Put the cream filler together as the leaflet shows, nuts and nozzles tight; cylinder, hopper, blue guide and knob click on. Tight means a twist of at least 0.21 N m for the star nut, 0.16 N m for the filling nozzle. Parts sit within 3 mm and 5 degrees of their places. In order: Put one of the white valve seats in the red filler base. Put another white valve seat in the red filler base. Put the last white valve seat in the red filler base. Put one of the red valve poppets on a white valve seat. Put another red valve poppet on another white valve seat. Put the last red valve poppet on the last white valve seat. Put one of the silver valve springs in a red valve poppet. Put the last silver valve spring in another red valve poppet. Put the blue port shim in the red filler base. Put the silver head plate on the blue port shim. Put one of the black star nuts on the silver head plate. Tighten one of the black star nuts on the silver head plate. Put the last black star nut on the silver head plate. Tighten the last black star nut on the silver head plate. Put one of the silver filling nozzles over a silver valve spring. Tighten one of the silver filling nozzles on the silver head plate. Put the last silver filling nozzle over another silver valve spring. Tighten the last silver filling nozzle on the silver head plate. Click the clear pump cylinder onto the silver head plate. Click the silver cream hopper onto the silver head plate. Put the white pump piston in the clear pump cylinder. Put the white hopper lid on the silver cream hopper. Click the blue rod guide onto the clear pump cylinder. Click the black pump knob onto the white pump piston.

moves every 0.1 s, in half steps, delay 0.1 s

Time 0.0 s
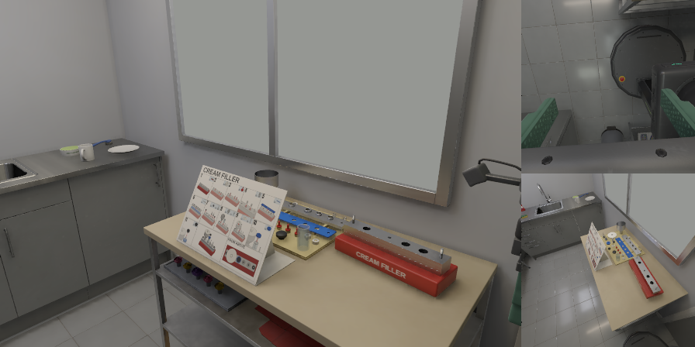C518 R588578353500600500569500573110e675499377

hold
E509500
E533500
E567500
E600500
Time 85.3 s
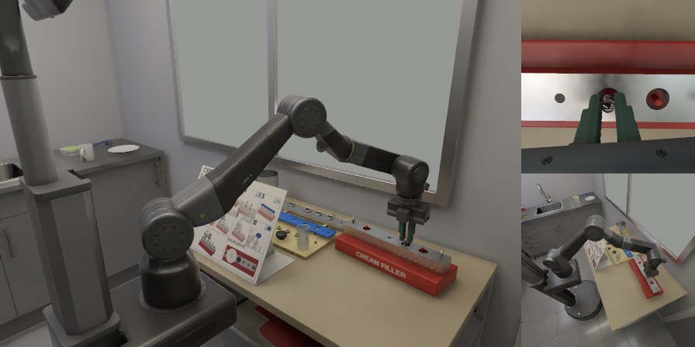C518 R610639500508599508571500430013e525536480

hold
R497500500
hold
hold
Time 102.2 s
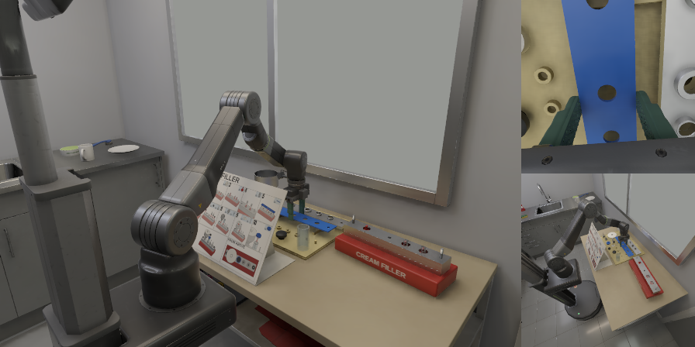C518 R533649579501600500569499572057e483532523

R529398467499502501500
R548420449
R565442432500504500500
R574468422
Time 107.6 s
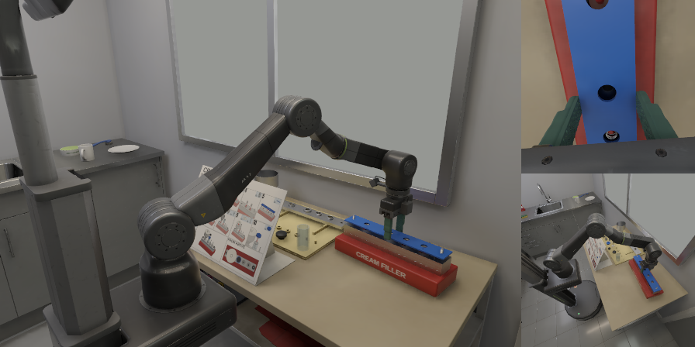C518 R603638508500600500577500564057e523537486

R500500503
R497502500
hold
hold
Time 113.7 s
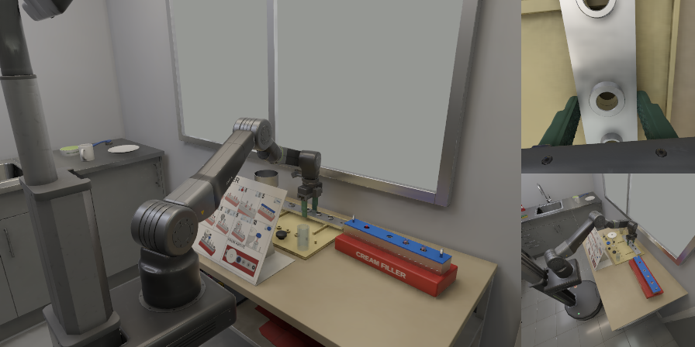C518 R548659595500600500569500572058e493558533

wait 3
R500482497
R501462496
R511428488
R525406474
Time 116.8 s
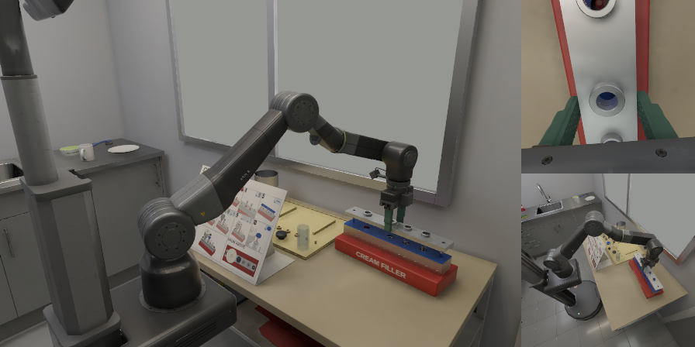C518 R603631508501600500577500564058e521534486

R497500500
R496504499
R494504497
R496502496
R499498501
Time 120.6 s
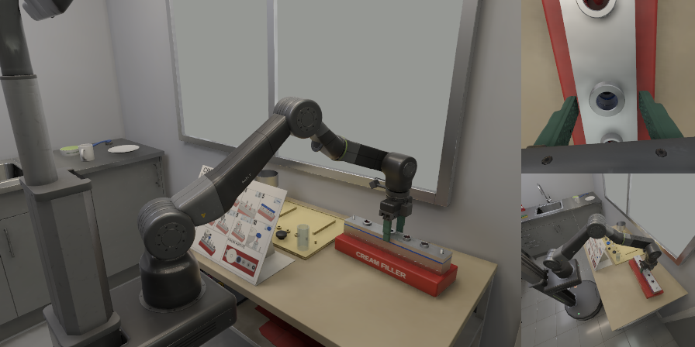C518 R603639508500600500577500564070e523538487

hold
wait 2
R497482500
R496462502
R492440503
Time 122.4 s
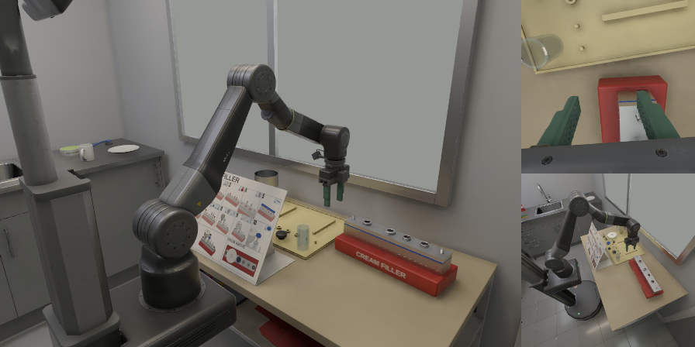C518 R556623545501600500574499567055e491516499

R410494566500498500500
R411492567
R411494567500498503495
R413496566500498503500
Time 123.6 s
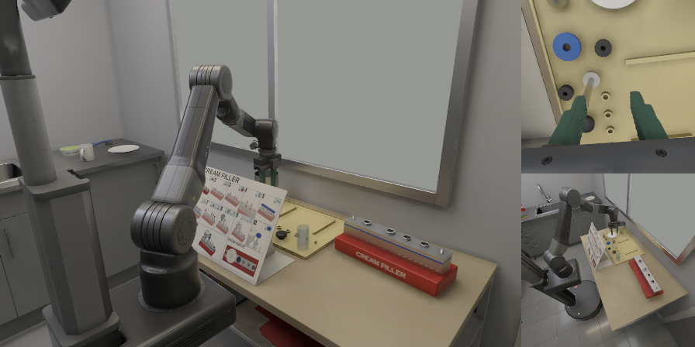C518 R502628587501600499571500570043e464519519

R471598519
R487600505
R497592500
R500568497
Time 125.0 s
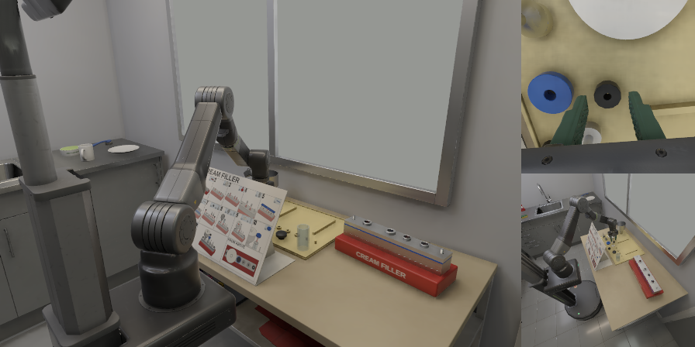C518 R498655590500600500571500570043e465533531

hold
R500510497
R500522497
R500526497
R499522499
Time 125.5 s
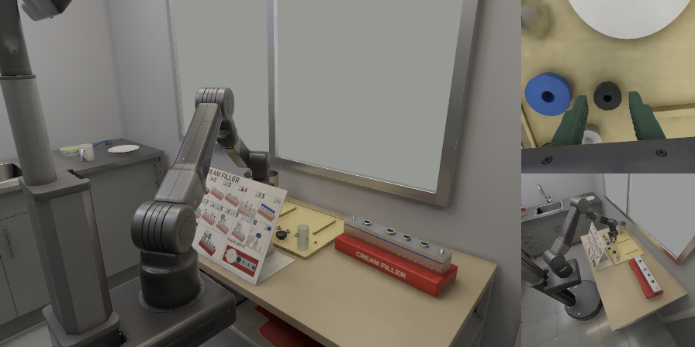C518 R498658590500600500571500570043e465535532

R499512499
hold
hold
R500498497501500501460
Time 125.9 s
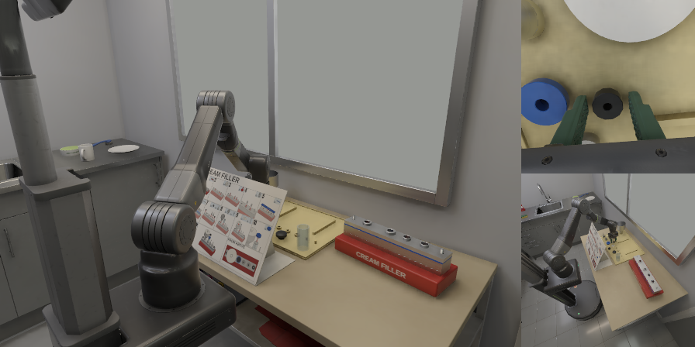C518 R498660590500600500571500570043e465536533

R500498497501500501460
R501498496500500500460
R500498497
R500498497500500500470
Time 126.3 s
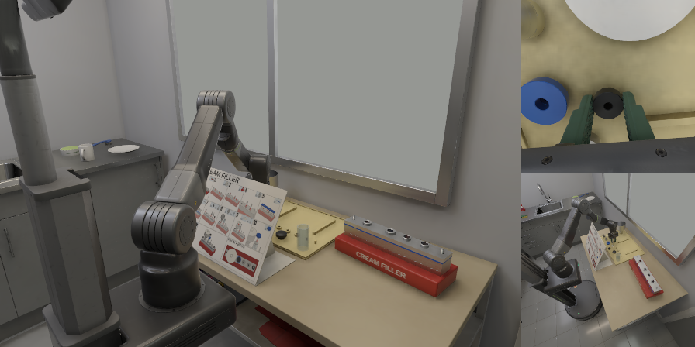C518 R498660590500600500571500570030e465536533

hold
R500498497
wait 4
R500480497
R500458497
R501428496
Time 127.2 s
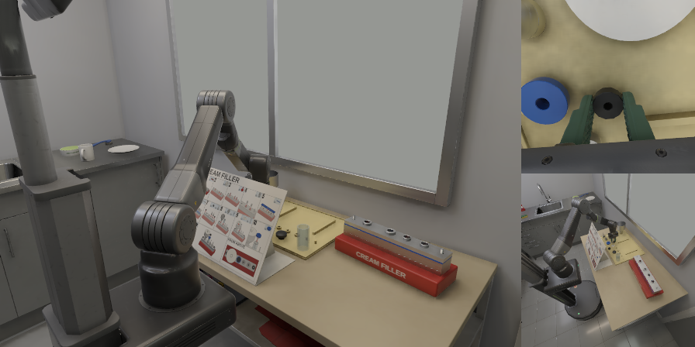C518 R498658590500600500571500570030e465533531

R504406493
R517396485500498500500
R532400472500496500500
R551418455500494500500
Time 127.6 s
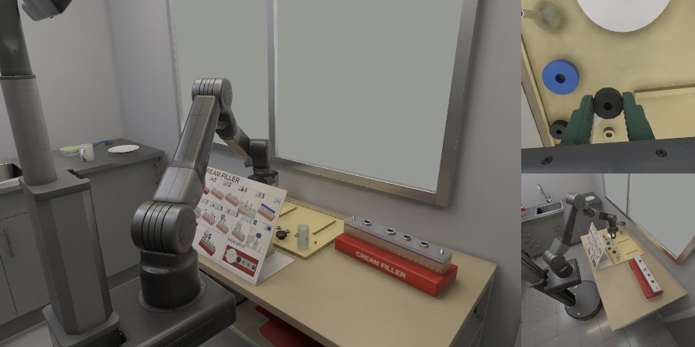C518 R501639588500600500570500571030e465522522

R566438439500492500500
R577464430500492500500
R583482427500490500500
R584492426499490499500
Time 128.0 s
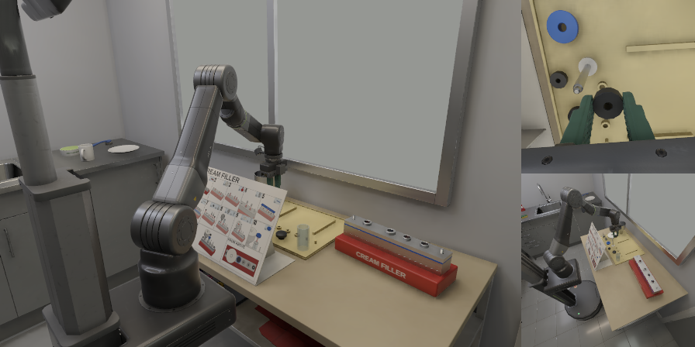C518 R515628575500600501566500575030e472516512

R584496426499490499500
R584496426500490500500
R586494424500490500500
R586494424499490499500
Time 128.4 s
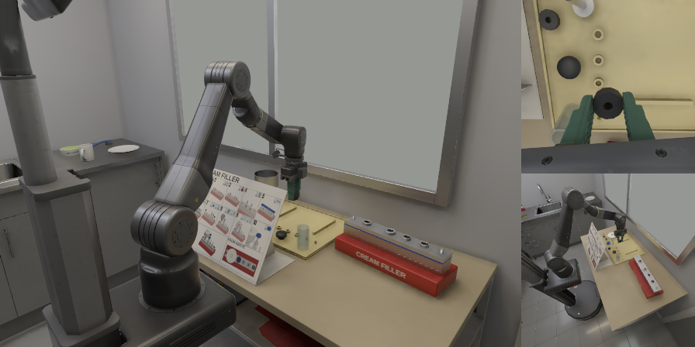C518 R533627560500600500560500580030e481514505

R584496426499490499500
R584498426500490500500
R584496426500490500500
R583494424500490500500
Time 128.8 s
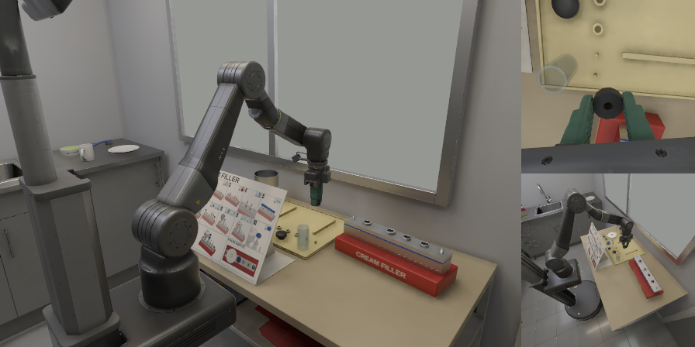C518 R552626544499600500554500584030e491515499

R583494424500490497500
R584496426500492497500
R584498426500492500500
R584496426500490500500
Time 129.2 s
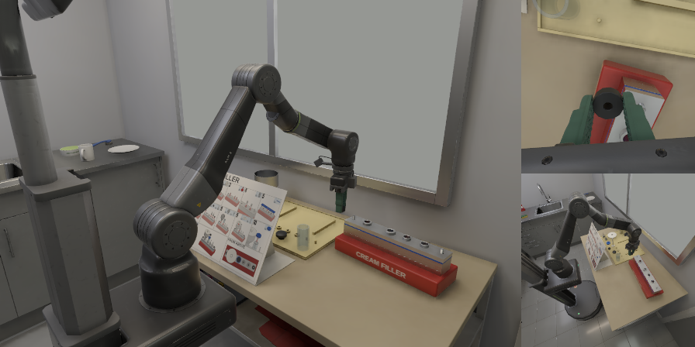C518 R570625528500600500548500588030e501518492

R583496427499490499500
R583496427499490499500
R583496427500490500500
R583496427501490499500
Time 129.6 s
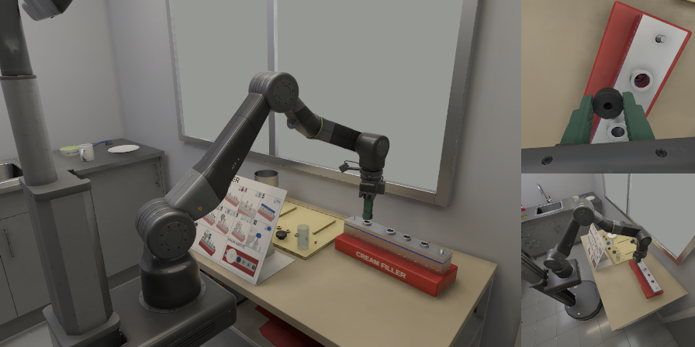C518 R589625512500600500541500591030e512524485

R582496426500490497500
R582494426499490499500
R583494427500490500500
R583496427500490500500
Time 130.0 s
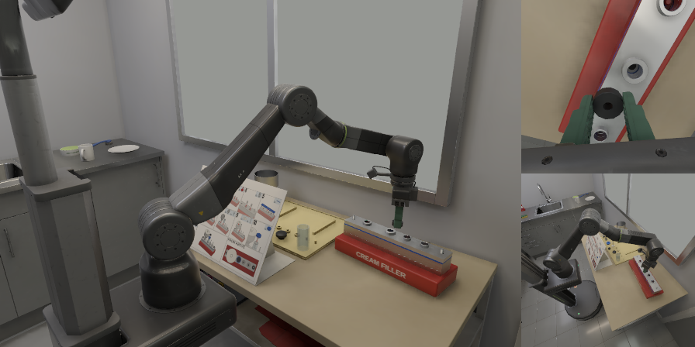C518 R607624496500600500534500594030e524533478

R582498429499490499500
R576504434500492497500
R565514443501494499500
R539524462500496500500
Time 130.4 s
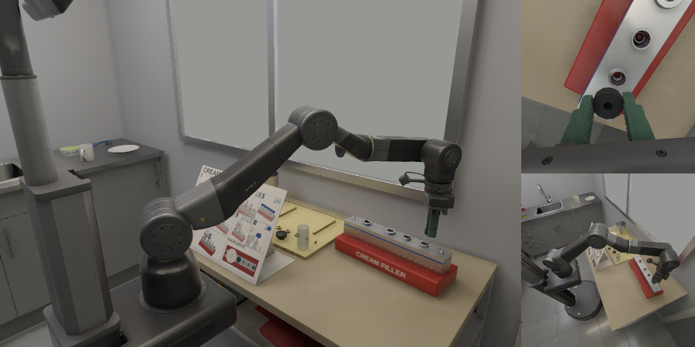C518 R624625482500600500528500596030e535548472

R514528486
R499514499
R496504502
hold
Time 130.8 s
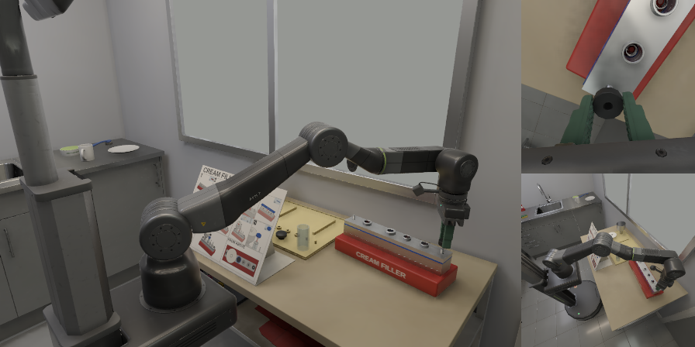C518 R628630478500600500526500596030e537552471

hold
hold
hold
R493498502
R492498503
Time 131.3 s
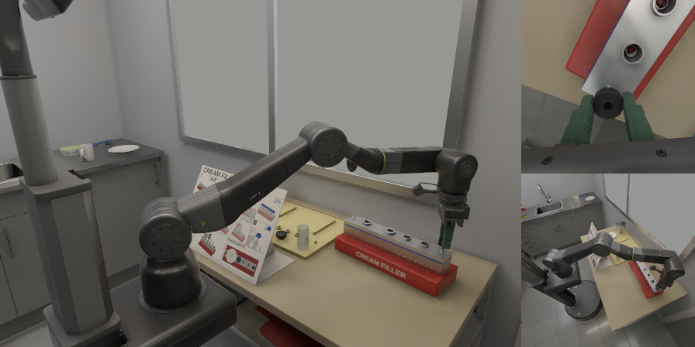C518 R628630479500600500526500596030e537552471

hold
hold
hold
R499502499
R499506499
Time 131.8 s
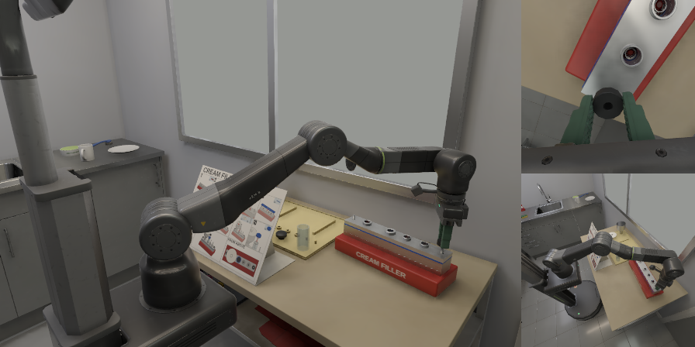C518 R627630479500600500526500596030e537552471

R497508500
R496506502
hold
hold
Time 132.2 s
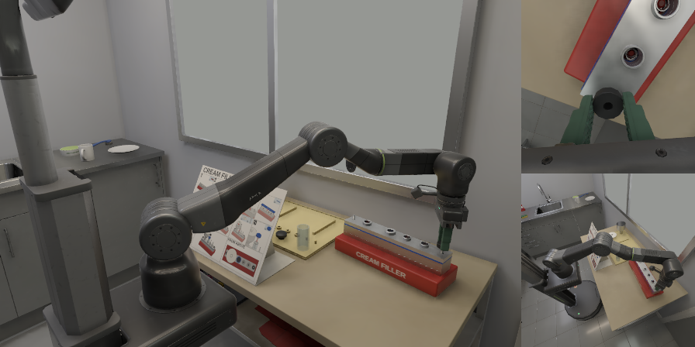C518 R627632479500600500526500596030e537552472

R496498499
R497498497
R499498499
R500498500
R499498501
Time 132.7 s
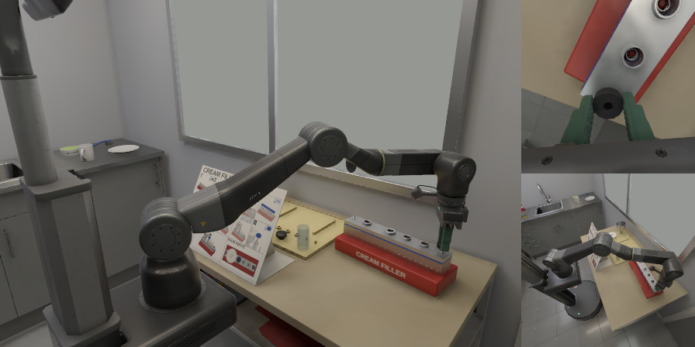C518 R627632479500600500526500596030e537553471

R497498503
hold
R494498500
R496500499
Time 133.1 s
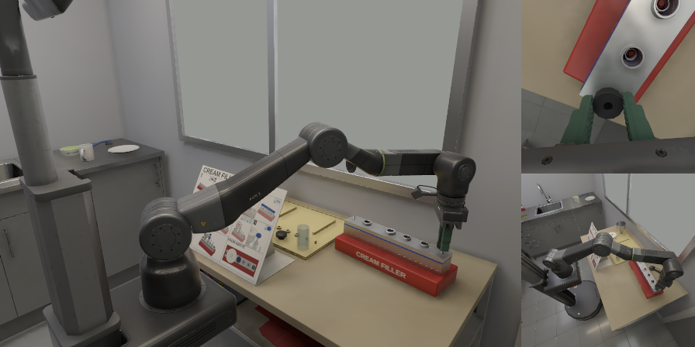C518 R627632479500600500526500596030e537552472

R499502499
R499504499
R497506500
R497506500
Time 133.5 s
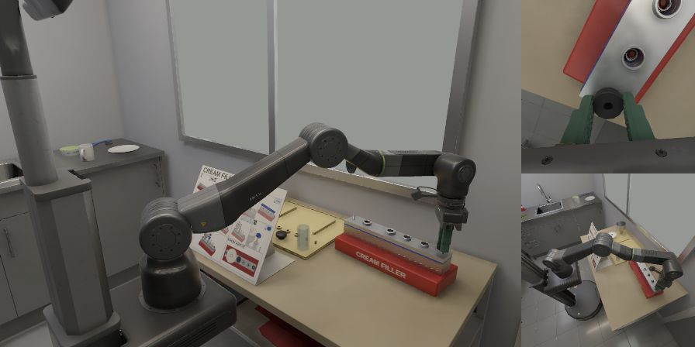C518 R627633479500600500526500596030e537553472

R497506500
hold
hold
R497500500501526499500
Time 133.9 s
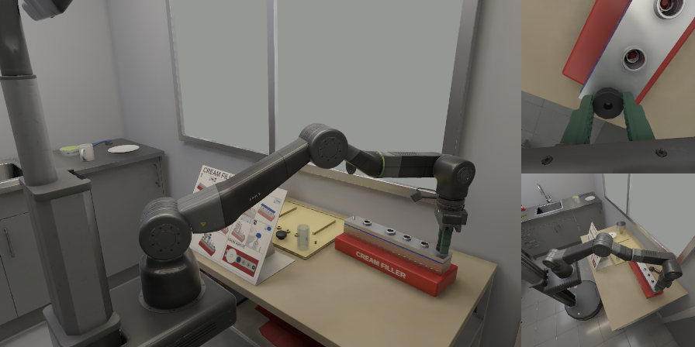C518 R627634479500600500526500596030e537553472

R497500500499556499500
R497500500500586500500
R497500500500606500500
R497500500499616499500
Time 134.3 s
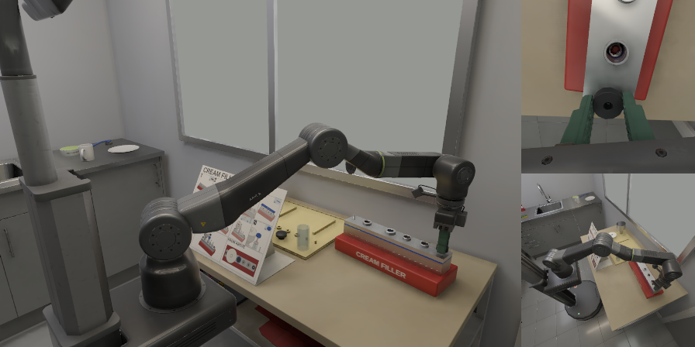C518 R627634479500600500575500566030e537553472

R497500500500618500500
R497500500500618500500
R497500500499618499500
R497500500500618500500
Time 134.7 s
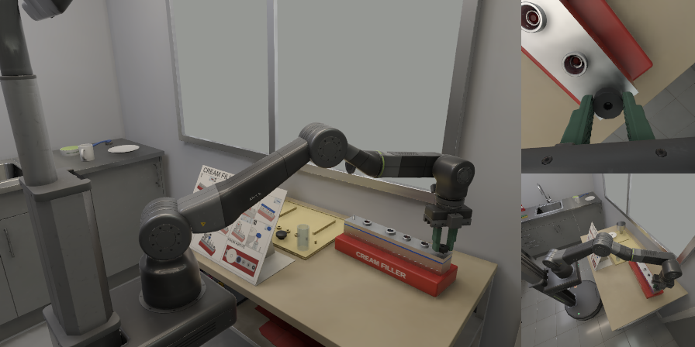C518 R627634479500600500599500486030e537553472

R497500500500618500500
R499500499500618500500
R499500499500620500500
R499500499500620500500
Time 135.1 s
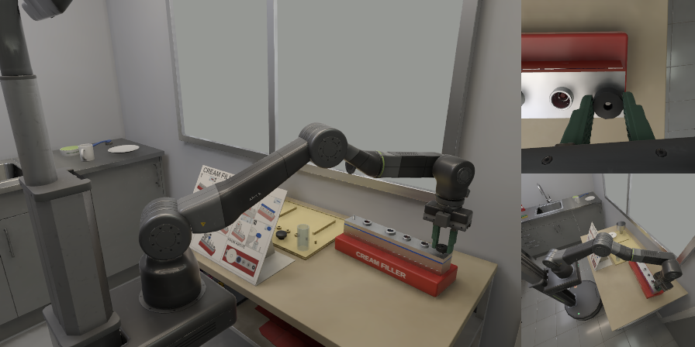C518 R627634479500600500552500415030e537553472

R497500500500618500500
R499500499500618500500
R499500499500618500500
R499500499500618500500
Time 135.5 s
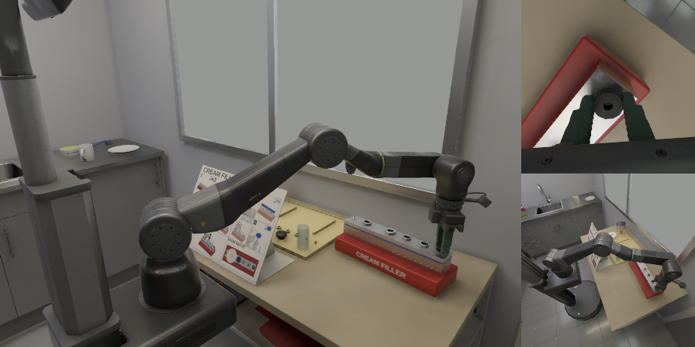C518 R627634479500600500468500405030e537553472

R499500499500618500500
R499500499500618500500
R499500499500618500500
R499500499500618500500
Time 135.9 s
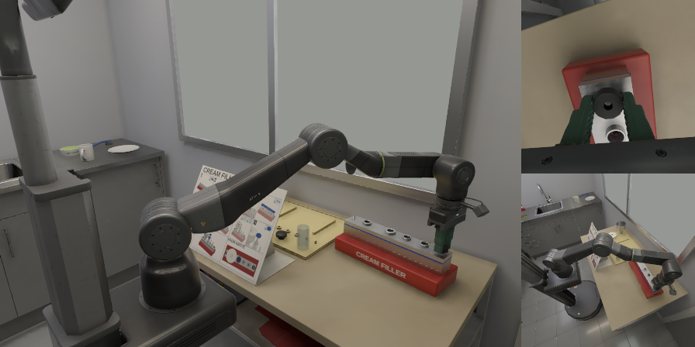C518 R627634479500600500407500463030e537553472

R499500499500618500500
R499500499500618500500
R499500499500614500500
R496500499500592500500
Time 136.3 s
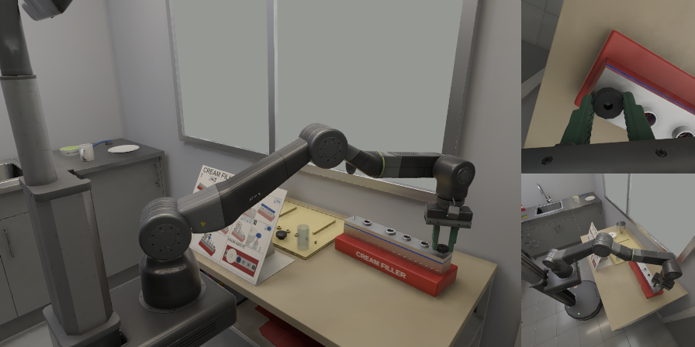C518 R627634479500600501412500547030e537553472

R496500499500564500500
R496500499500534500500
hold
hold
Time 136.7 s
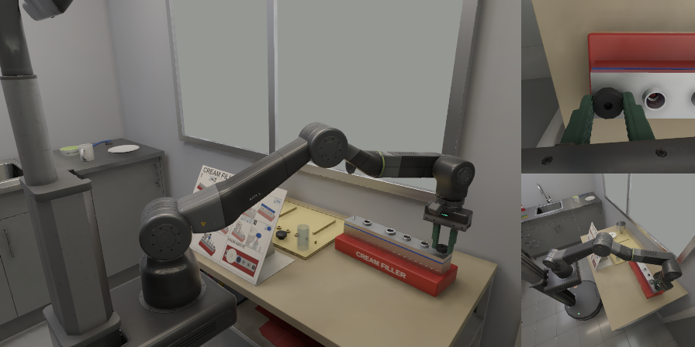C518 R627634479500600501430500571030e537553472

R496500499500500500510
hold
hold
hold
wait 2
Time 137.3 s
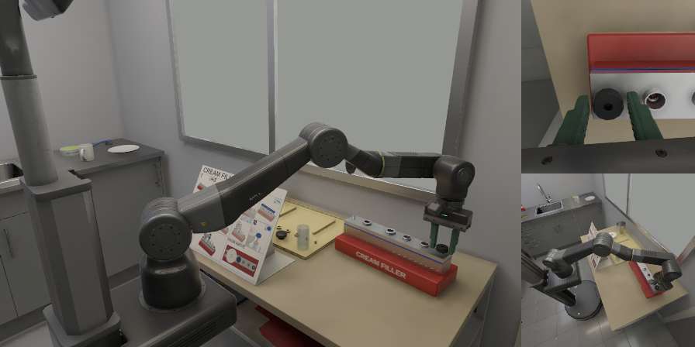C518 R627635479500600501430500571040e537553471

R499496501500494500500
R499496501500472500500
R497498500500446500500
R496498499500416500500
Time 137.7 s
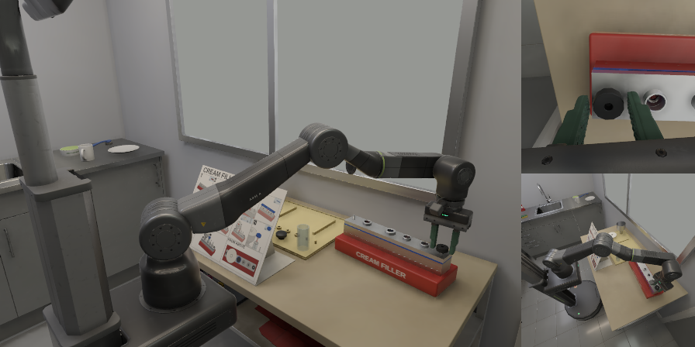C518 R627635479500600501421499561040e537553472

R496498499500394500500
R497496500500384500500
R497496500500382500500
R497498500500382500500
